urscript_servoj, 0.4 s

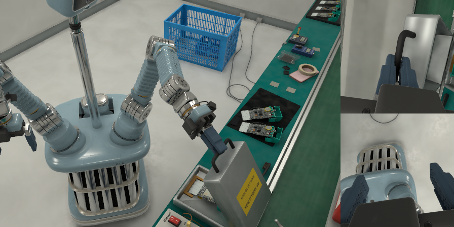R joints -22 9 2 70 -20 108 19, 424 -203 170, 0 0 -100, 0 -100 0, 94. L joints -42 2 -36 86 -71 35 -29, 619 378 256, 88 38 -29, -22 -21 -95, 10. Torso joints 250. Camera 1104 127 894, -70 16 -69, 21 98 1
servoj([-0.3765, 0.1568, 0.0362, 1.2298, -0.3415, 1.8833, 0.3279]) # right
rq_move(0) # right
servoj([-0.7302, 0.0427, -0.6286, 1.4948, -1.2326, 0.6093, -0.4993]) # left
rq_move(228) # left
set_torso([0.250])

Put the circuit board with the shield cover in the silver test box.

servoj([-0.3760, 0.1585, 0.0360, 1.2292, -0.3421, 1.8818, 0.3274]) # right
servoj([-0.8042, -0.1095, -0.5200, 1.8137, -1.3949, 0.7756, -0.2204]) # left
rq_move(255) # left
